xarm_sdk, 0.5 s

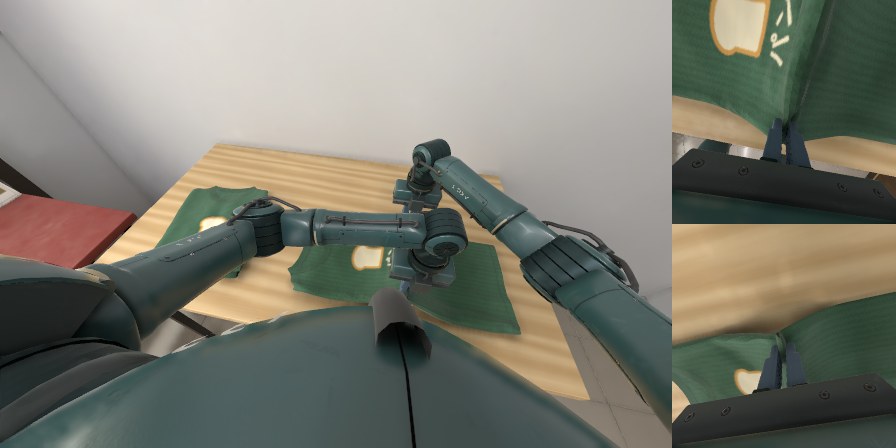R 566 -95 92, 0 1 -100, 1 -100 -1, 8. L 350 -97 92, -1 2 -100, 1 -100 -2, 7. Base. Head 12 50. Camera 105 16 578, 63 13 -77, 21 -98 0
right.set_servo_cartesian([566.1, -95.2, 91.6, -179.6, -0.1, 0.5])
right.set_gripper_position(61)
left.set_servo_cartesian([349.5, -97.4, 92.4, -178.7, 0.3, 0.5])
left.set_gripper_position(56)
base.move(0.0, 0.0, 0.0)
head.move(12.0, 50.0)

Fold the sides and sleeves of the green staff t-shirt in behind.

right.set_servo_cartesian([566.5, -96.3, 141.9, -179.6, 0.0, 0.4])
right.set_gripper_position(50)
left.set_servo_cartesian([350.1, -98.5, 143.9, -178.5, 0.4, 0.5])
left.set_gripper_position(47)
head.move(11.9, 49.8)
